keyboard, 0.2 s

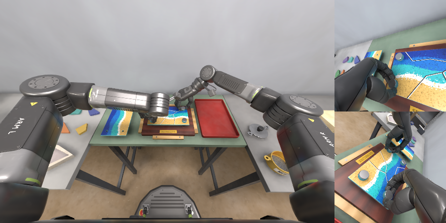R 92 464 442, 0 100 0, -99 0 -11, 17, tips 16 31 124, 24 62 125, 6 62 125, -10 42 56, -22 42 51. L -80 462 359, 1 100 0, 62 0 -78, 17, tips 14 -30 124, 23 -62 125, 6 -62 125, -10 -43 56, -22 -42 51. Base. Head 0 46. Camera 528, 0 75 67, 100 0 0

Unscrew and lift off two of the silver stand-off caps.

R> r1 s1 q22 x15 L> q22 x15
